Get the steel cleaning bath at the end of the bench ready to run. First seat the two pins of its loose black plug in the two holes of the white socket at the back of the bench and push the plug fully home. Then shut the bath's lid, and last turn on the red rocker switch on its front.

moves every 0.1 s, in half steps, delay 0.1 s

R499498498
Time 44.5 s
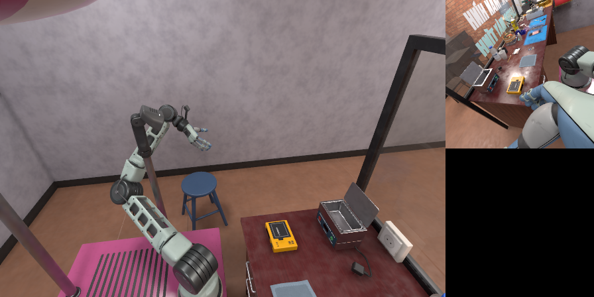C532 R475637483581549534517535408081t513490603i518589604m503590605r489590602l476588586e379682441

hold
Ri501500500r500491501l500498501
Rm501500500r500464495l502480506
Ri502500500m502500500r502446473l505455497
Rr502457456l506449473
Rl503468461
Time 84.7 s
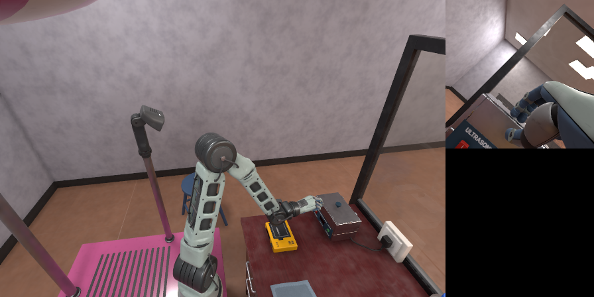C532 R594702428573565521562424519013t513526604i520551606m505552605r492534555l482533550e488604401

R465538523496474513500t500504500i500494500m500495500
R472534524497478511500t500504500i500494500m500495500
R478526518497484508500t500504500i500494499m500495500
R486516512498490505500t500504500m500495500
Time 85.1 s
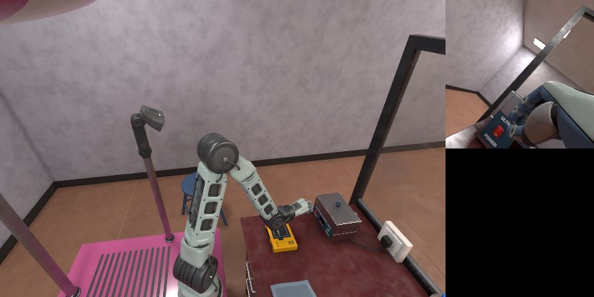C532 R587710433564571530564430531002t513530604i520544606m505546605r492534555l482533550e491605401

R492508506t500504500i500498500
R496502502500498500500t500504500
Rt500502500
R500496500t501508497i499495498m500496498l500500499
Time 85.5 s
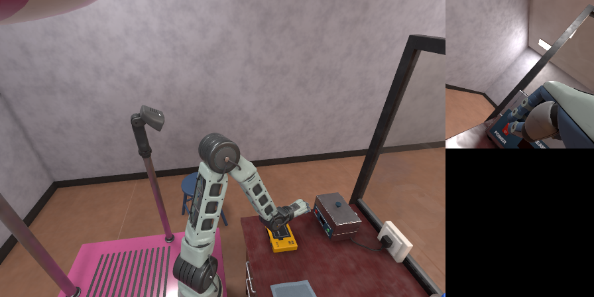C532 R586711434562572531564430533000t513534605i520543606m505543605r492534555l482533550e491605402

R501500502t502517493i497491496m499491495r500500498l500500498
R499516507500496500500t502519492i497491496m499491495l501500498
R504530512500494500500t501508497i499496498m500496498r500500498l501501498
R523526513t501502499i500498499m501500500r500500498l501501498
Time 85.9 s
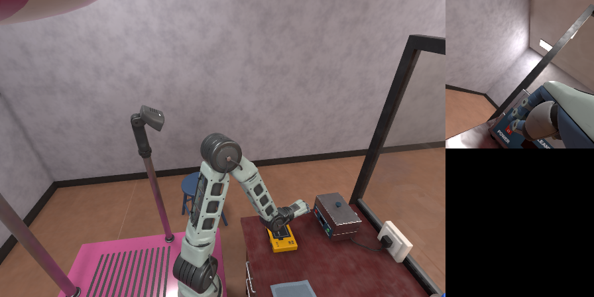C532 R587715435561572533563431534000t512537603i520541605m504540604r492534553l482533548e495607406

R544512511500498500500t500501499i500499499r500500498l500500498e532524535
R569502511t500502499i499499500r500500498l500500498
R576498512r500501498
R519498501i499498499
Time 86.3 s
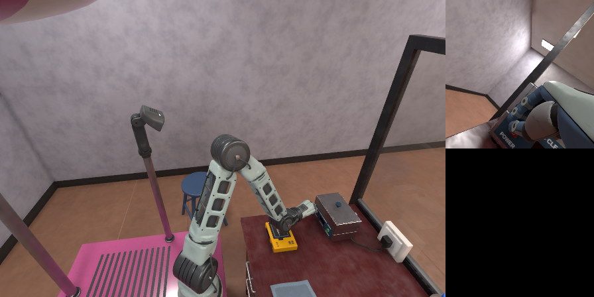C532 R600716438561572533563431535000t513535604i520542606m505536601r492534551l482534546e502612412

R460500489
R434492490
R436482490r500500501l500500501
R451474492
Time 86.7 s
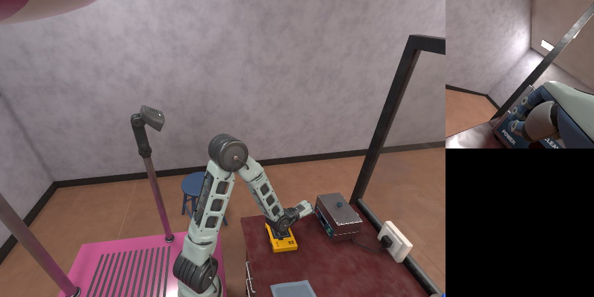C532 R590715436561572533563431535000t514535604i520542605m505539604r492535550l482534546e496608407

R466470495
R482480496
R493492499
hold
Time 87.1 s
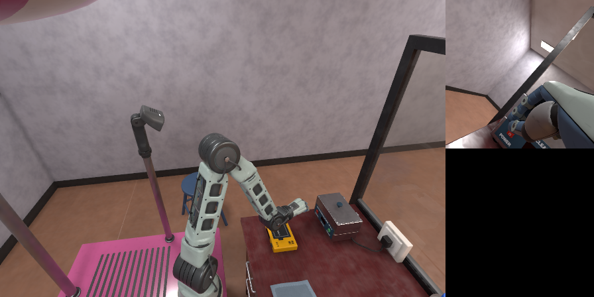C532 R585711436561572533563431535000t514535604i520542605m505539604r492535551l482534546e491605402

Rm500501501
Rt499501499i500499500
Rt509504499i502508502m500504502r500499501
Rt528516492i505535502m501527508r500497512l501498505
Rt537528480i506559491m501561502r497514541l499502524
Rt529536469i503563478m499575486r493557546l491529540
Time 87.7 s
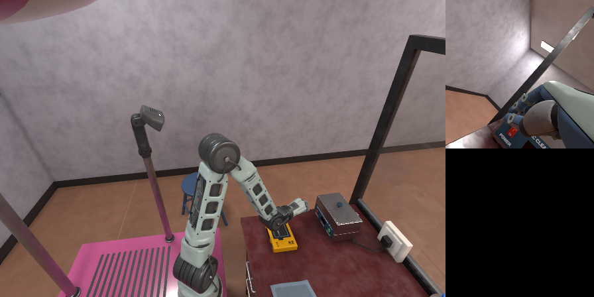C532 R585711436561572533563431535011t540549597i526576608m506568612r492532568l482531554e491605402

Rt508538465i500541478m498557478r494585519l484567522
Rt499525476i496519485m498530479l486563504
Rt499512485m499508493r500534484l491538488
Rt497502498i498502498m500496503
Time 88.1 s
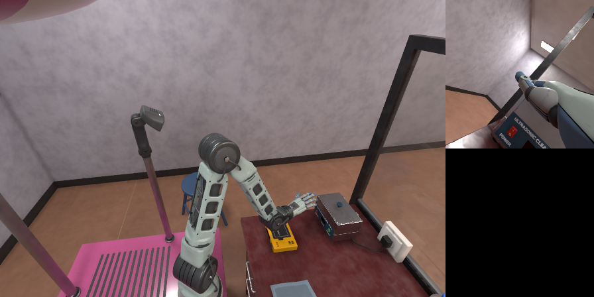C532 R585711436561572533563431535023t551585563i523616587m504625590r486615588l468597578e491605402

Rt496494508i500493506m500460517r501483510l500498501
Rt490488515i501482512m500421501r504436510l505465512
Rt482484515i502480512m501419462r506417477l512436494
Rt482487509i501487507m501451448r505439453l513441467
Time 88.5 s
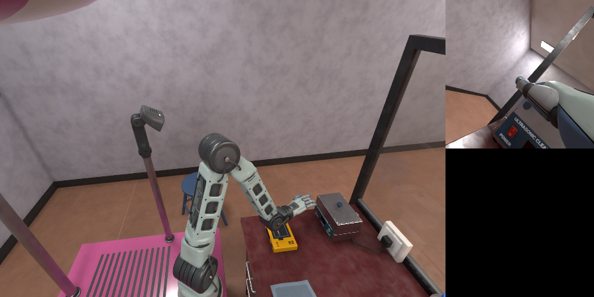C532 R585711436561572533563431535000t541574576i524598600m504546592r489554596l468561587e491605402

Rt487493504i501495501r502477454l513470459
Rt494498500i500500499m500500487l505495475
Rt498498500m500501496l501500494
R499500498i500502498l500500497
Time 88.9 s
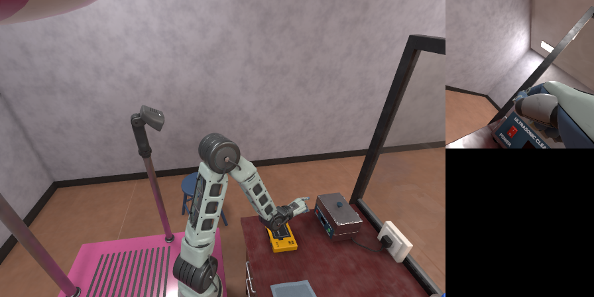C532 R585711436561572533563431535000t528567579i524590604m505533555r491531550l482531548e491605402

R501510493499506503500l500500498
R502524487497512508500i501503498
R503534485495516512500i501503498e506512529
R506540481495516512500l500501500
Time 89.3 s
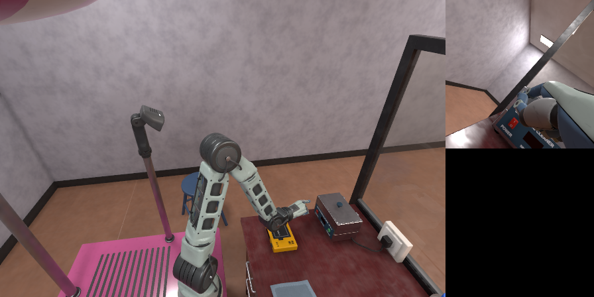C532 R586717433559576527569435531000t528566579i524589604m505534554r491531550l481531546e492606405

R507538483495516512500i500503498
R510532485496514509500i500503498
R518520495497510506500i500503498
R525510500i501503498
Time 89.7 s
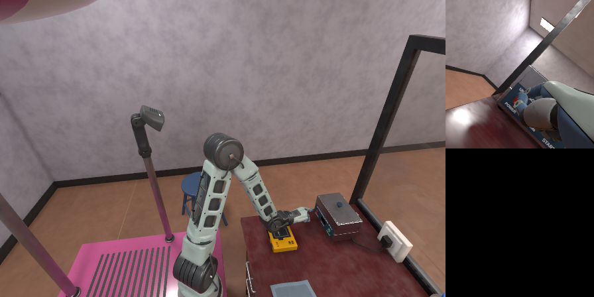C532 R589724430556580519576441526000t528566579i524589604m505534554r491531550l481532546e495609411

R522504502i501503498
R517498502i501503498
R514498502i500504498
R512498501i500505497
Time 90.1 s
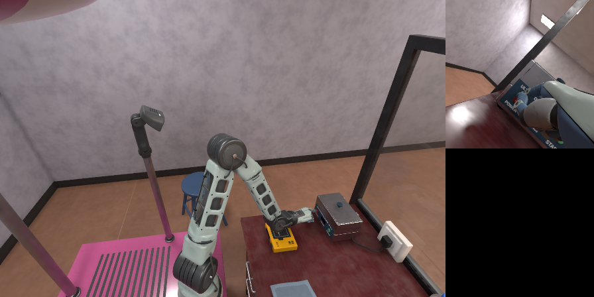C532 R593725431556581519576441525000t528566580i524586605m505534554r491531550l481532546e498611413

R509498500i500507496
Ri499507496
Ri499508495
Ri499508494
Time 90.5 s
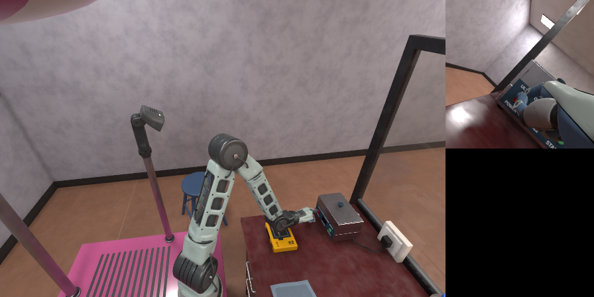C532 R594725431556581519576441526000t528566580i525587605m505534554r491531550l481532546e498611413

Ri499508494
Ri499507495
R502492499i499509496
R503488501i499507497
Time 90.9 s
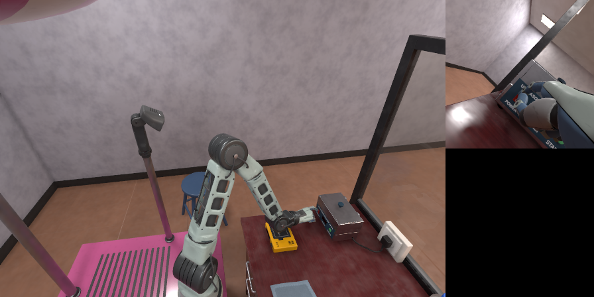C532 R594725431556581519577441526000t528566580i524589600m505534554r491531550l481532546e498611413

R504488500i499511496
R504490500i501502501
Ri501497504
R500494500i501497503
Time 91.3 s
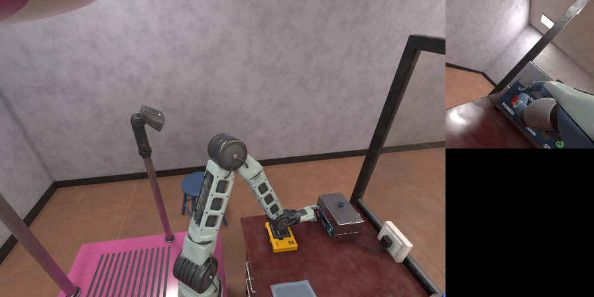C532 R595723431556581519577441525000t528566580i524594601m505534554r491531550l481532546e498610412

R488496499
R473498496500502500500
R461500498500510500500
R454502502500518500500
